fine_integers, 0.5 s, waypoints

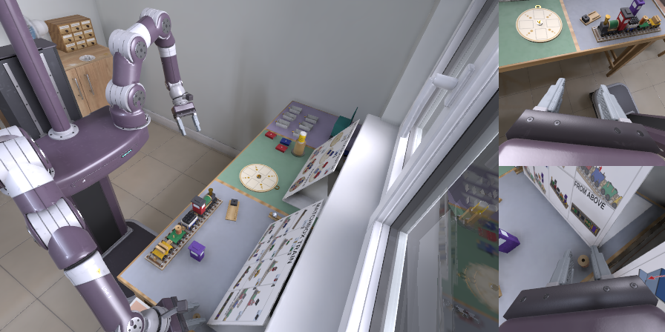R 630 -166 48, 36 62 -69, 86 -51 0, 34. L 154 410 154, 62 -29 -73, -43 -90 -1, 62. Base. Camera 826 -364 891, -31 67 -68, 86 49 9
62969,-16609,4792,-22364,-12823,-9541,3379,15401,41022,15381,27151,-6184,10732,6238,0,0,0

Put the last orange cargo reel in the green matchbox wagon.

62967,-16613,2541,-22365,-12832,-9592,3400,15424,41016,15383,27147,-6182,10737,6238,-2,-7,0
